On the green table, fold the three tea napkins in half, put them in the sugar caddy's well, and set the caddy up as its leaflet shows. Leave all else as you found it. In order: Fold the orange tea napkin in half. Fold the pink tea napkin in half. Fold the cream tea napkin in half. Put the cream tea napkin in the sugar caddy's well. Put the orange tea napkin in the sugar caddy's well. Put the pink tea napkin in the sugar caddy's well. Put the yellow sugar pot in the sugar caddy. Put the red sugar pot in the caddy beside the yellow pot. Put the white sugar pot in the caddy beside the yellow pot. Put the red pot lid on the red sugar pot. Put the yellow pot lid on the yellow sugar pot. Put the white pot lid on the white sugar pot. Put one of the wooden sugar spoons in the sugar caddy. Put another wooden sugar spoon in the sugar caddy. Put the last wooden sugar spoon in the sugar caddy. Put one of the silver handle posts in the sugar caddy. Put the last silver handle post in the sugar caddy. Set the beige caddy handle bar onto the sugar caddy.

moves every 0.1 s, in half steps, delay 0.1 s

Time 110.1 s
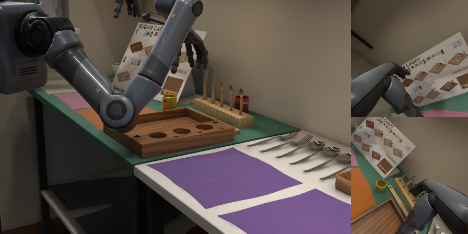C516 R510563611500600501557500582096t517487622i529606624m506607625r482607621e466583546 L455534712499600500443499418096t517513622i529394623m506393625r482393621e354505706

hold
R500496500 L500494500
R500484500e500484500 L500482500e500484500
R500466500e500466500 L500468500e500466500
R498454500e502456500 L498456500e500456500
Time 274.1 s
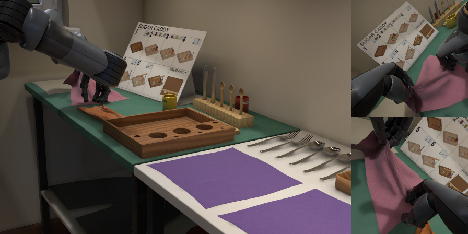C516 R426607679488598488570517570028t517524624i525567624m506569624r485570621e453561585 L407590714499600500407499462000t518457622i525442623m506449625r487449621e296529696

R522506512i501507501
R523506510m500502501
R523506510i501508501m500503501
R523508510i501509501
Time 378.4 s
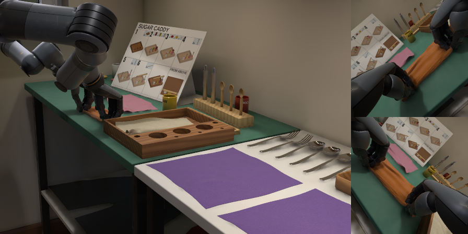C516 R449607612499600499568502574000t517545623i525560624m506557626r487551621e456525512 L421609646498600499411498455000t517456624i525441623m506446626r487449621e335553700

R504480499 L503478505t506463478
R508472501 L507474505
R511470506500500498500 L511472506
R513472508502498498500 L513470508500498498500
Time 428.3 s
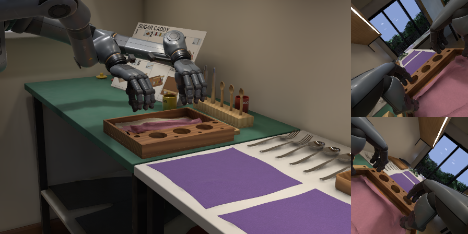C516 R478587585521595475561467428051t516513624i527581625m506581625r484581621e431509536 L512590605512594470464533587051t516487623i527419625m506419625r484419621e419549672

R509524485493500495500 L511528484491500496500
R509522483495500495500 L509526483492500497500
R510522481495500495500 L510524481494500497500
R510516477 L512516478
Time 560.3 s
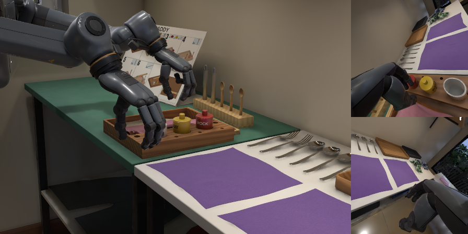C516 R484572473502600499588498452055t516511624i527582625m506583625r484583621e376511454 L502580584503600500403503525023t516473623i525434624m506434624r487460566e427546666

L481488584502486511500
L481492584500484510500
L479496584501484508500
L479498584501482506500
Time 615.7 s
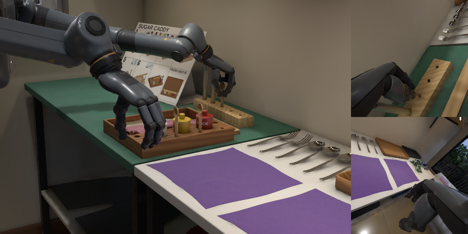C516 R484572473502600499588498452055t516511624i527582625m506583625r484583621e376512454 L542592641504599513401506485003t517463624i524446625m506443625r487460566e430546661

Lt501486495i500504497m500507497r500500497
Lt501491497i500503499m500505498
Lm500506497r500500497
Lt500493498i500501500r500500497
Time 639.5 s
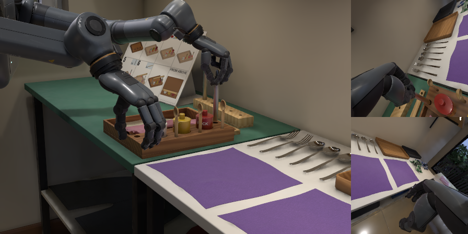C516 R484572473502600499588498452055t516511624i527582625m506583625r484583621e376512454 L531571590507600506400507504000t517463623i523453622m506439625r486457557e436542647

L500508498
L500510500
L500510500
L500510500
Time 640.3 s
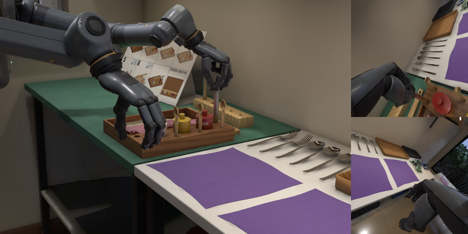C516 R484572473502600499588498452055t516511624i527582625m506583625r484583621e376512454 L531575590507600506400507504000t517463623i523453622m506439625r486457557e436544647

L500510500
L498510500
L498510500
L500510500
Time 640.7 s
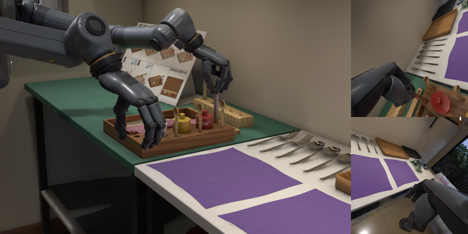C516 R484572473502600499588498452055t516511624i527582625m506583625r484583621e376512454 L531578590507600506400507504000t517463623i523453622m506439625r486457557e435545647

L500510500
L500510500
L500510500
L498508500
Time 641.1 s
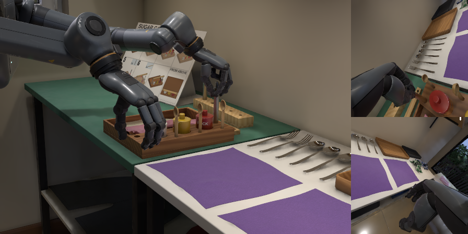C516 R484572473502600499588498452055t516511624i527582625m506583625r484583621e376512454 L532580590507600506400507504000t517463623i523453622m506439625r486457557e435546647

L498506500
hold
L500504502500500500500
hold
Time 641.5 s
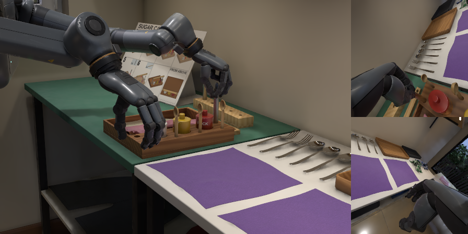C516 R484572473502600499588498452055t516511624i527582625m506583625r484583621e376512454 L531580590507600506400507504000t517463623i523453622m506439625r486457557e435547647

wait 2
L500506500
hold
L500508500
L500510502
L500512502
L500514502
L502516502
L502518502
L500520502m500525485
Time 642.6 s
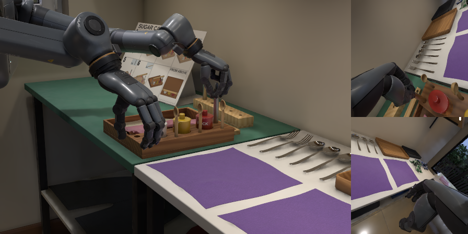C516 R484572473502600499588498452055t516511624i527582625m506583625r484583621e376512454 L531581589508600506400508504000t517463623i523454622m506439625r486457557e435547647

L500522502
L500524502
L502526502
L502528502
Lt505465482m500521490
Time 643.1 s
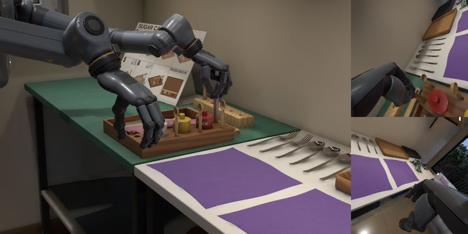C516 R484572473502600499588498452055t516511624i527582625m506583625r484583621e376512454 L531581589509599506400508504000t517463623i523454622m506440624r486457557e435547646

L501530504
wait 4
L502530502
L502532502
L502534502
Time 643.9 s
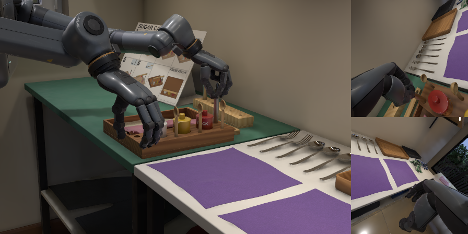C516 R483572473502600499588498452055t516511624i527582625m506583625r484583621e376512454 L531581589509599506400509504000t517462622i523453622m506439625r486457557e435547646

L501536504
L501538504
L501542504
L501544504
hold
L500522510i499515493
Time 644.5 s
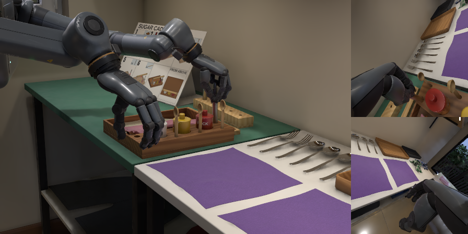C516 R484572473502600499588498452055t516511624i527582625m506583625r484583621e376512454 L531584588508600505400508505000t517458622i524451623m506444623r486457556e434549646

Lm500513494
R499498504 L496516513i499518491m500513494
R501500504 Lt505472484i498519491
Lm500514493
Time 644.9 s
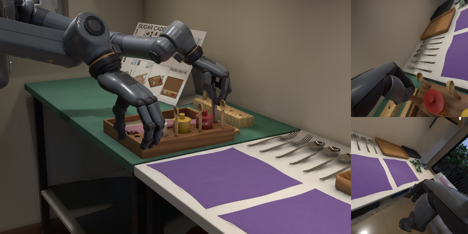C516 R484572473502600499588498452055t516511624i527582625m506583625r484583621e376512454 L532585588508600505400508505000t517455621i524448624m506447622r486457556e434549646

hold
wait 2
Lt505473485
L497512514t503480490i499513494m500510496r500500502
R500498502 L498510512t501496498i500503498m500502500r500502506
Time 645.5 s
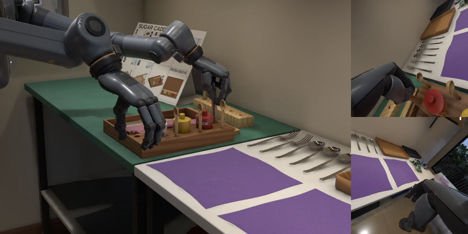C516 R484572473502600499588498452055t516511624i527582625m506583625r484583621e376512454 L532585588508600505400508505000t517455621i524448624m506447622r486457556e434549646

L498506510t500510502i501492500m500493502r500501507
L498504510t500509502i500495500m500495502r500502509
L498498510t499514503i501492501m500491502
L499492508i500496500m500496501r500501505
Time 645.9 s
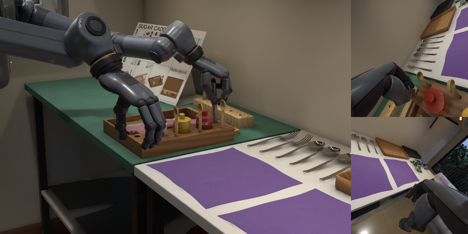C516 R484572473502600499588498452055t516511624i527582625m506583625r484583621e376512454 L532586589507600505400507504002t519460622i524442624m506441624r487459565e434549646

L499490504t497514501i501493500m500494500r500500503
R498500498 L500488498t499504500i500498500m500499500r500500501
L500488498t500504500i500495500m500495500r500500499
L500490498t501500500i500497500m500498500
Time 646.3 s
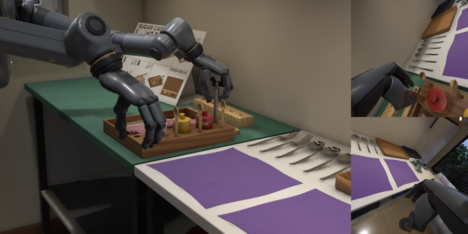C516 R484572473502600499588498452055t516511624i527582625m506583625r484583621e376512454 L531584590507600506400507503021t516473624i525436625m506436625r487460568e434548646

L500494500t500502500i500496500m500497500
L500496502t500501500m500498500
hold
R502500502 L499500504
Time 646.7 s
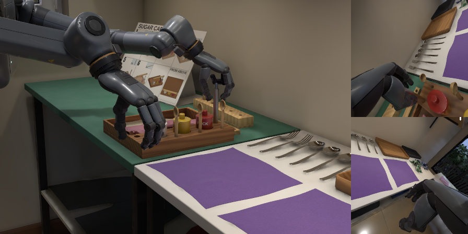C516 R484572473502600499588498452055t516511624i527582625m506583625r484583621e376512454 L532582589507600506400507504026t517474624i525432625m506432625r487460567e435548646

hold
hold
hold
hold
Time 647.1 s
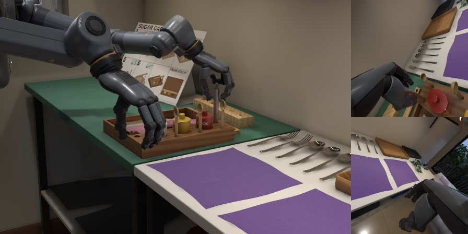C516 R484572473502600499588498452055t516511624i527582625m506583625r484583621e376511454 L532582590507600506400507504026t517474624i525432625m506432625r487460567e435548646

hold
hold
hold
L500490500e501490504
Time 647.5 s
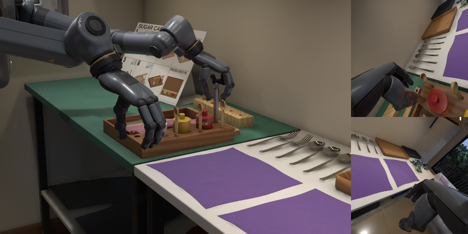C516 R484572473502600499588498452055t516511624i527582625m506583625r484583621e376511454 L532582589507600506400507504026t517474624i525432625m506432625r487460567e435548646

L500476500t500499500i500501500m500501500e503484505
L500454500e506478503
L498438500
L497430504
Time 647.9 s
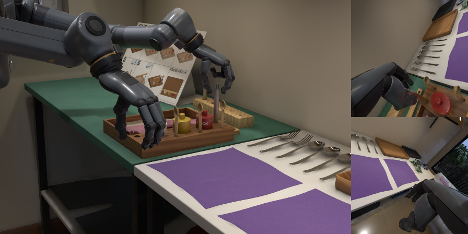C516 R484572473502600499588498452055t516511624i527582625m506583625r484583621e376511454 L532575589507600506400507504025t517474624i525433625m506433625r487460567e435545647

L497436514
L497458538498500502500
L497480560496498501500
L498494575496498501500
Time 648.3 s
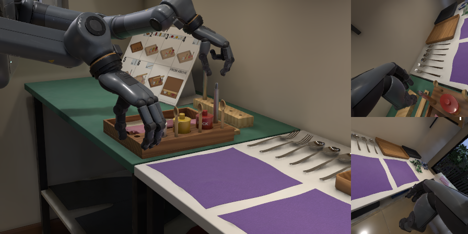C516 R484572473502600499588498452055t516511624i527582625m506583625r484583621e376511454 L531564595507600505400507503025t517473624i525433625m506433625r487460567e436540649

L498498579496498501500
L496496579494498501500e478502553
L494498576
L496496577496500501500
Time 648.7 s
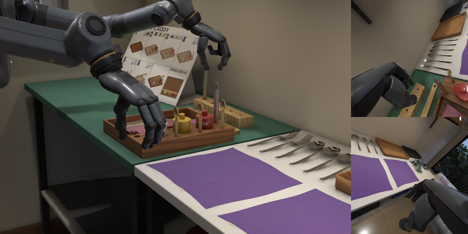C516 R484572473502600499588498452055t516511624i527582625m506583625r484583621e376511454 L530563612506600501400506502025t517473624i525433625m506433625r487460567e432542660

L496498577495500503500
L496496577495498503500
L496496577496498501500
L496500577
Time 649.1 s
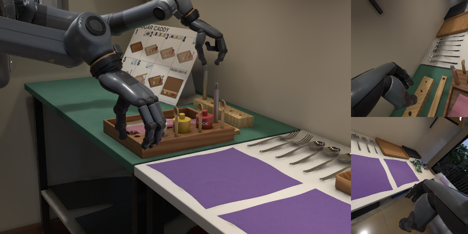C516 R484572473502600499588498452055t516511624i527582625m506583625r484583621e376511454 L529562628505600498400505501025t517473624i525433625m506433625r487460567e427542669

L498500577502498500500
L498502575504498503500
L498502575506498503500
L498502575506498501500e483488525
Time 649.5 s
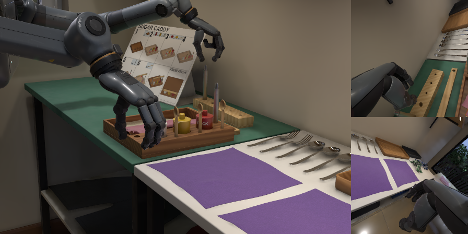C516 R484572473502600499588498452055t516511624i527582625m506583625r484583621e376511454 L529563645504600499400504500025t517473624i525433625m506433625r487460567e422542676

L498502575504498501500
L499508571
L499516563502498500500
L498520544
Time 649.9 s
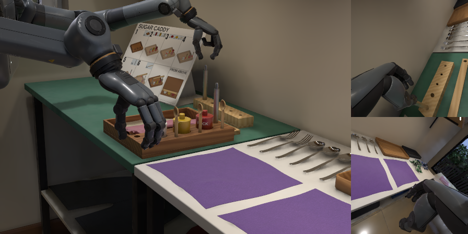C516 R484572473502600499588498452055t516511624i527582625m506583625r484583621e376512454 L529564659503600501400503499025t517473624i525433625m506433625r487460567e418540680

L500518524
L500510512
hold
hold
